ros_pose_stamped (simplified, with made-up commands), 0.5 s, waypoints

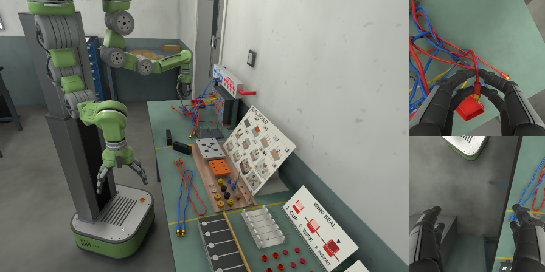R 406 -419 187, 0 0 -100, 82 57 0, 126, tips 18 -74 147, 18 74 147, -18 74 147, -18 -74 147. L 320 511 142, -1 -8 -100, -99 16 0, 3, tips 18 9 148, 18 -10 148, -18 -11 146, -18 13 146. Base. Camera 787 -938 756, -17 83 -52, 97 24 6
right_pose: {position: {x: 0.4059, y: -0.4192, z: 0.1867}, orientation: {x: 0.463, y: 0.886, z: -0.001, w: 0.000}}
right_gripper: {position: 0.1261}
right_thumb: {thumb_x: 0.0184, thumb_y: -0.0738, thumb_z: 0.1467}
right_index: {index_x: 0.0184, index_y: 0.0737, index_z: 0.1467}
right_middle: {middle_x: -0.0184, middle_y: 0.0737, middle_z: 0.1467}
right_ring: {ring_x: -0.0184, ring_y: -0.0736, ring_z: 0.1467}
left_pose: {position: {x: 0.3203, y: 0.5106, z: 0.1420}, orientation: {x: 0.646, y: -0.762, z: 0.027, w: 0.029}}
left_gripper: {position: 0.0026}
left_thumb: {thumb_x: 0.0185, thumb_y: 0.0091, thumb_z: 0.1477}
left_index: {index_x: 0.0184, index_y: -0.0095, index_z: 0.1477}
left_middle: {middle_x: -0.0184, middle_y: -0.0111, middle_z: 0.1462}
left_ring: {ring_x: -0.0184, ring_y: 0.0127, ring_z: 0.1464}
base: {forward: 0.0000, left: 0.0000, turn_left: 0.000}

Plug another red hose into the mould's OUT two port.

right_pose: {position: {x: 0.4059, y: -0.4194, z: 0.1870}, orientation: {x: 0.463, y: 0.886, z: -0.001, w: 0.000}}
left_pose: {position: {x: 0.3748, y: 0.4650, z: 0.1622}, orientation: {x: 0.413, y: -0.910, z: -0.019, w: 0.027}}
left_gripper: {position: 0.0000}
left_thumb: {thumb_x: 0.0185, thumb_y: -0.0076, thumb_z: 0.1399}
left_index: {index_x: 0.0184, index_y: 0.0133, index_z: 0.1359}
left_middle: {middle_x: -0.0184, middle_y: 0.0086, middle_z: 0.1372}
left_ring: {ring_x: -0.0184, ring_y: -0.0067, ring_z: 0.1381}
